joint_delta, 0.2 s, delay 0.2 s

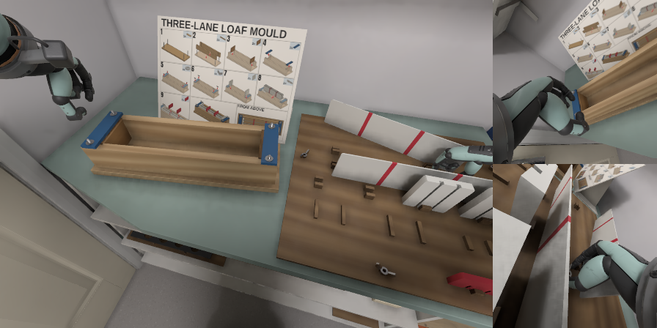R joints 56 91 -66 73 156 -62 -54, 504 -498 23, 0 0 -100, 68 73 0, 11, tips 13 23 104, 13 55 105, 5 37 62. L joints 102 90 -65 126 113 -102 102, 468 260 253, 1 0 -100, -99 -17 -1, 16, tips 14 -19 90, 14 -59 91, 6 -36 62. Torso joints 211. Base. Head 0 40. Camera 162 -1 470, 65 0 -76, 0 -100 0

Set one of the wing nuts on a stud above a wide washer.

R496496500497499504496496t500504500i500497500m500500500 L500499500499500500500501i500500500m500500500 B500500500 E500500
